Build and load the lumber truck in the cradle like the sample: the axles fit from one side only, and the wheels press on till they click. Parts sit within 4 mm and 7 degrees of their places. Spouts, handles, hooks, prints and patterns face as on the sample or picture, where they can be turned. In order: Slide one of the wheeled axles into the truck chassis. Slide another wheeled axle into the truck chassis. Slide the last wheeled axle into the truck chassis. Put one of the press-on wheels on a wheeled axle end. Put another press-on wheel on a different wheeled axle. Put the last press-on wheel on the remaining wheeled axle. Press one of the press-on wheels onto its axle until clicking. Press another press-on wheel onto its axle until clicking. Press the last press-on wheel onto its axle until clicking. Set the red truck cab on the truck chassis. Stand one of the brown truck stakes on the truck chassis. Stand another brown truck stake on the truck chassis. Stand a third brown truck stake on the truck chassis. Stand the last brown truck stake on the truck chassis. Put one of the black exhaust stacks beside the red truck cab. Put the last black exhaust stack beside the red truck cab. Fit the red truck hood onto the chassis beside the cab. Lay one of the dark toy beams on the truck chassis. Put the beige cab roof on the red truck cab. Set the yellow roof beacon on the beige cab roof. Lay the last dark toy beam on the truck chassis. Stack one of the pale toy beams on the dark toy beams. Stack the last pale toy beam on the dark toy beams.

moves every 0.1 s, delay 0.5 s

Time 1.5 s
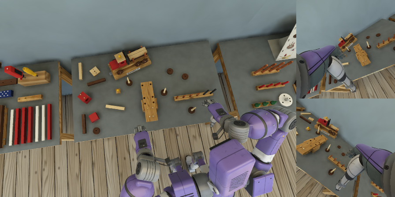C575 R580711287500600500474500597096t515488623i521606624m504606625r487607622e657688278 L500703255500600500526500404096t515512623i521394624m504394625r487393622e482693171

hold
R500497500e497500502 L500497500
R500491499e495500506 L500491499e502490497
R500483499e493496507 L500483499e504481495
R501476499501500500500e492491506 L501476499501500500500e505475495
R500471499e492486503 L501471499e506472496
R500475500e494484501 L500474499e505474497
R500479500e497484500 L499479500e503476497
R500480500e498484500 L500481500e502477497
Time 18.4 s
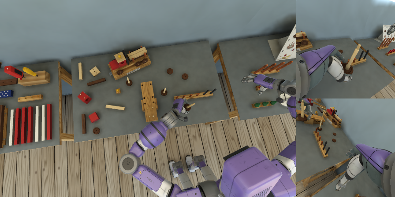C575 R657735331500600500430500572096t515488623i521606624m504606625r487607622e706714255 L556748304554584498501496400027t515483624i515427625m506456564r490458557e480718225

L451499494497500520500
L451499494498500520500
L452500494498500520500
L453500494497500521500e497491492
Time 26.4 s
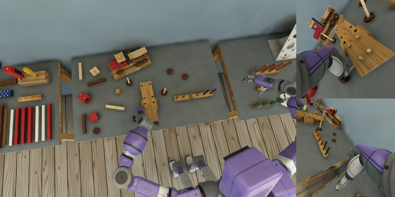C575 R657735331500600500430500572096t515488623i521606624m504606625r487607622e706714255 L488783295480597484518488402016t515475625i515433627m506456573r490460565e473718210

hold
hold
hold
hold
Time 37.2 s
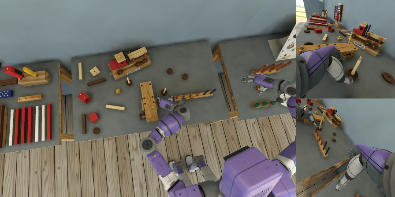C575 R657735332500600500430500572096t515488623i521606624m504606625r487607622e706713255 L532781331500571570600500500042t515492624i515414626m506457574r490460566e505740245

hold
hold
L500505506e505507500
L500510512e511512500
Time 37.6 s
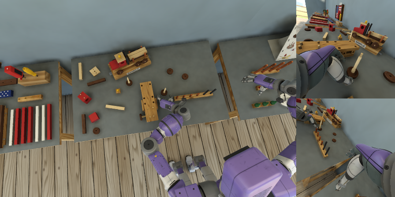C575 R657735331500600500430500572096t515488623i521606624m504606625r487607622e706713255 L532783331499571571600500501042t515492624i515414626m506457574r490460566e506742244

L500514515500500499500
L499513515
L500513512
L500509509
L500505505
hold
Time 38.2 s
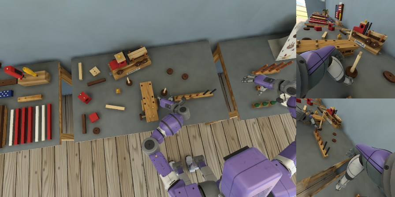C575 R657735331500600500430500572096t515488623i521606624m504606625r487607622e706713254 L532786334499571571600500501042t515492624i515414626m506457574r490460566e510745245

hold
hold
Lt500495500i500504500
hold
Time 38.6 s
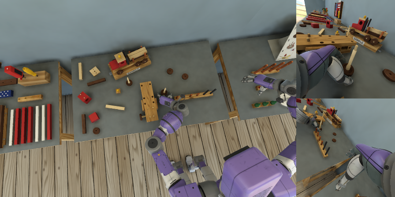C575 R657735332500600500430500572096t515488623i521606624m504606625r487607622e706713254 L532790339500571571600500501042t515492624i515414626m506457574r490460566e513746246

Lt500495500
Lt500496500i500504500
hold
Lt500497500i500504500
Lt500497500i500505500
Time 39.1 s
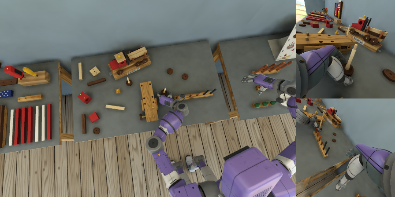C575 R657735331500600500430500572096t515488623i521606624m504606625r487607622e706713254 L532790339500570571600500501039t515490624i515415626m506457574r490460566e513746246

Lt500497500i500505500
Lt500496500i500505500
Lt500501500i500501500
Lt500495499i500507499
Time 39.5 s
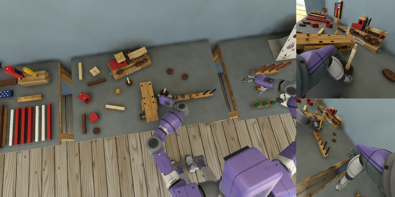C575 R657735331500600500430500572096t515488623i521606624m504606625r487607622e706713254 L532790339500570571600500501031t515485624i515420626m506457574r490460566e513746246

Lt501488498i501513497m500500497r500500497
Lt501482497i502518496
Li502516497m500500497r500500497
L500493500t501481497i502517497m500500497r500500497
L500480500m500500497
L494469500497502502500m500500497r500500497
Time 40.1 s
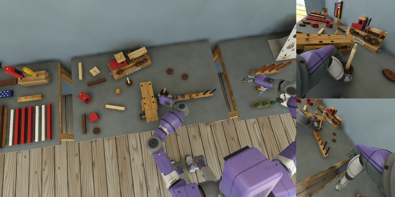C575 R657735331500600500430500572096t515488623i521606624m504606625r487607622e706713254 L532790339500570571600500501027t515483624i515425625m506457573r490459565e513746246

L484465499492507506500e480477501
L475466497487511510500t502483497m500500497r500499497e474471499
L471469497484514512500e474470496
L469471497482515513500e476470494
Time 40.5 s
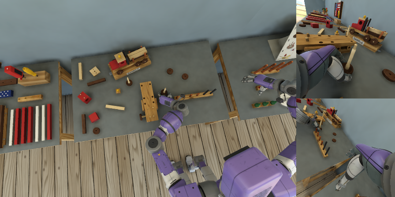C575 R657735332500600500430500572096t515488623i521606624m504606625r487607622e706713254 L532787339500570571600500501026t515482624i516425625m507457569r490459561e512745246

L468471497482515513500m500499498r500499498e478470494
L468473496482515513500
L468472496482516513500
L468474497482516513500
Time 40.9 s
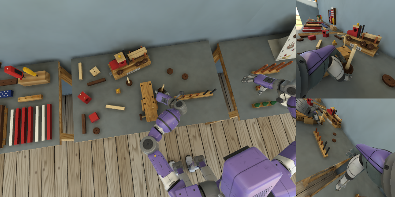C575 R657735331500600500430500572096t515488623i521606624m504606625r487607622e706713255 L521772337499583556598513482026t515482624i516425625m507457565r490459557e503735246

L469478497482515513500
L469484497482515514500
L470491496482516514500
L469501496482516513500e494487495
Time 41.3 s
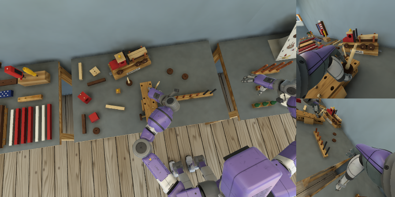C575 R657735332500600500430500572096t515488623i521606624m504606625r487607622e706714255 L509762335494593536589521460026t515482624i516425625m507456564r490458556e495723243

L470510496483515513500
L470516496483515513500
L470522496482515514500
L470524496482515513500
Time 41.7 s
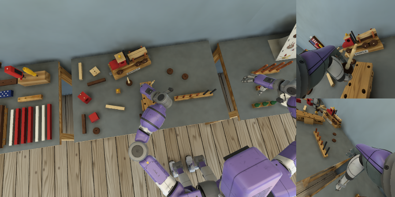C575 R657735332500600500430500572096t515488623i521606624m504606625r487607622e706714255 L494755332479597510571523433026t515482624i516425625m507456564r490458556e491715241

L470525495482516513500
L469525495482516513500
L470524495483515513500
L474527496484515513500e504506504
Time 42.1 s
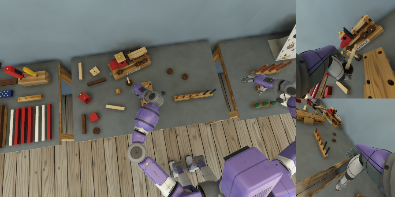C575 R657735331500600500430500572096t515488623i521606624m504606625r487607622e706713255 L482761330463593494553516417026t515482624i516425625m507456564r490458556e490713240

L483528497486513512500
L494526499489510508500
L506522500494505504500
L510515501
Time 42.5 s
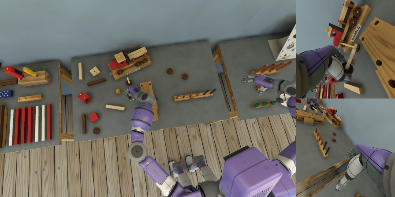C575 R657735331500600500430500572096t515488623i521606624m504606625r487607622e706713255 L467772327442579480529497404026t515482624i516425625m507456564r490458556e491716240

hold
hold
hold
hold
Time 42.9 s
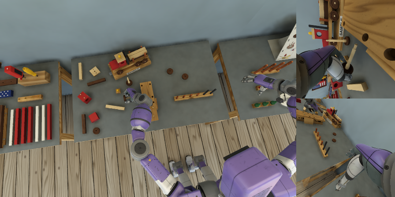C575 R657735332500600500430500572096t515488623i521606624m504606625r487607622e706714255 L465781326432570478518487403026t515482624i516425625m507456564r490458556e494720242

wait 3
L501500501
L504499501500498501500
L506499500
L506499500500498501500
L505499501
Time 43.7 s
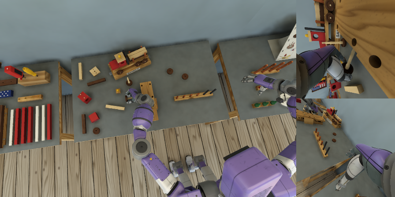C575 R657735331500600500430500572096t515488623i521606624m504606625r487607622e706714255 L466783326432570478518487403026t515482624i516425625m507456564r490458556e494721243

L506500501
L506500501
L506500501
L506500501
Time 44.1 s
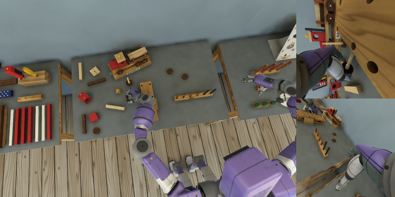C575 R657735332500600500430500572096t515488623i521606624m504606625r487607622e706714255 L468783326432569476521487403026t515482624i516425625m507456564r490458556e496721244

L506500501
L506500501
L506500501
L506500501
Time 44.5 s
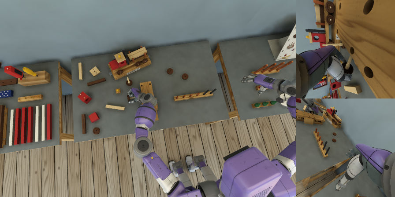C575 R657735331500600500430500572096t515488623i521606624m504606625r487607622e706714255 L470783327432569476521487403026t515482624i516425625m507456564r490458556e497721245

L506500501
L506500501
L506500501
L506500501
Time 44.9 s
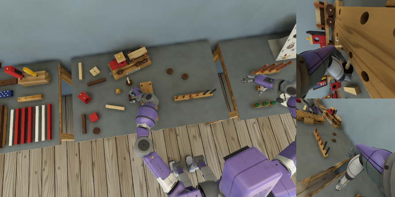C575 R657735331500600500430500572096t515488623i521606624m504606625r487607622e706714255 L473783327432569476521487403026t515482624i516425625m507456564r490458556e497721245

L506500501
L506500501
L506500501
L505500501
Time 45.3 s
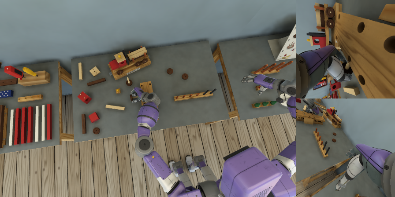C575 R657735331500600500430500572096t515488623i521606624m504606625r487607622e706714255 L476782328432569476521487403026t515482624i516425625m507456564r490458556e498722246

L502500500
hold
hold
hold
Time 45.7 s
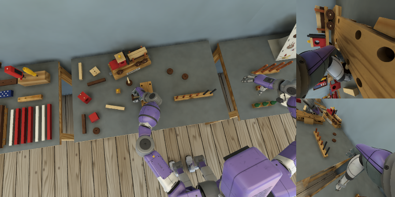C575 R657735331500600500430500572096t515488623i521606624m504606625r487607622e706714255 L478783328432569476521487403027t515482624i516425625m507456564r490458556e499722247

hold
L501499500501499496500t502485497i501515497m500499499r500499500
L503499501502499492500t502487498i501513498e496495498
L504498501502498487500t501488498i500512498
L505498501503498485500t501489498i501511498
L505497502503498484500t501490498i501510498
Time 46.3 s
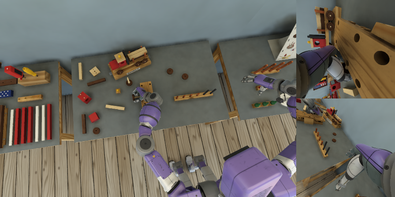C575 R657735331500600500430500572096t515488623i521606624m504606625r487607622e706714255 L479783328432569476521487403027t515482624i516425625m507456563r490458556e499722247

L505498501503498484500i501510499
L505498501503498485500t501490499i501509499
L504499501503498487500
L503500501502498490500t501491499
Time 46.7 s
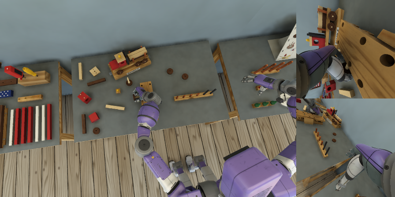C575 R657735331500600500430500572096t515488623i521606624m504606625r487607622e706713255 L481782329445580477521487403027t515482624i515425625m507455563r490457556e497720245

L502500500501499493500
hold
hold
hold
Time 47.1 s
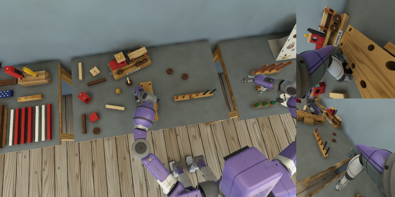C575 R657735331500600500430500572096t515488623i521606624m504606625r487607622e706713255 L483782329464591480521487403028t515482624i515424626m507455563r490457556e494720243

Lt500495499i500504499
L500499500t499500500i500501500
Lt500501500i500499500
L499497500t500502500i500498500
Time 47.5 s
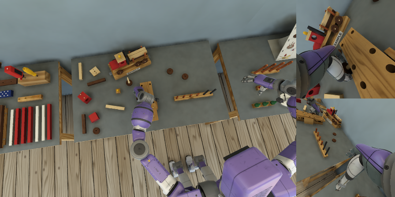C575 R657735331500600500430500572096t515488623i521606624m504606625r487607622e706713255 L484782329469593480521486403028t516482624i515424625m507455563r490457556e493721242

L497491501t500502500i500498500
L496483502t500503500i500497500
L495475503t500505500i500495500m500501504r500502504
L494468503m500502507r500503506
L495460503m500502507r500503507e499479502
L497454502m500500506r500501506e499476501
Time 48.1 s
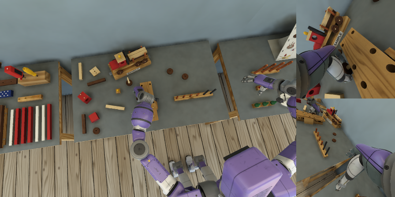C575 R657735331500600500430500572096t515488623i521606624m504606625r487607622e706713255 L484781330469593480521486403031t515484624i515422625m507455563r490457556e493720242

L499450501m500500505r500500504e500476501
L500449500e501476501
L501454500r500500501
L501459500r500500501
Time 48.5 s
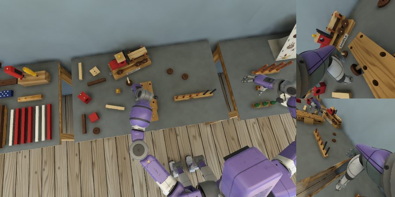C575 R657735332500600500430500572096t515488623i521606624m504606625r487607622e706714255 L481767331469593480521486403037t515489624i515417625m507457569r490460561e493714242

L500468500
L500477500
L500488500
L500496500
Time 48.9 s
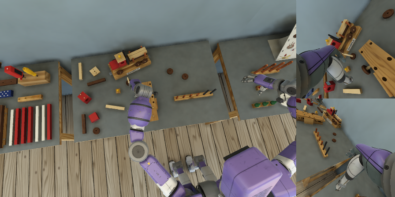C575 R657735331500600500430500572096t515488623i521606624m504606625r487607622e706714255 L481747331469593480521487403037t515489624i515417625m506457574r490460565e493704243

hold
hold
hold
hold
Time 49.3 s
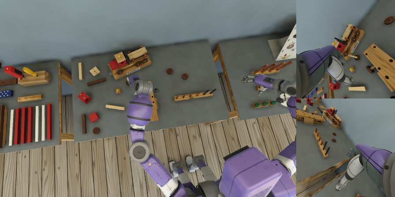C575 R657735331500600500430500572096t515488623i521606624m504606625r487607622e706714255 L481737331469593480521486403038t515489624i515417625m506457574r490460566e494700243

hold
B501501500
B505505498
B510511496
B516517494
B521522492
B525527490
B529531489
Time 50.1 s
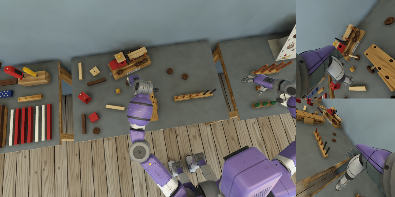C575 R656735332500600500431500572096t515488623i521606624m504606625r487607622e705714255 L481736332469593481521487403038t515489624i515417625m506457574r490460566e494700244

B531533489
B534536488
B534536487
B535537486
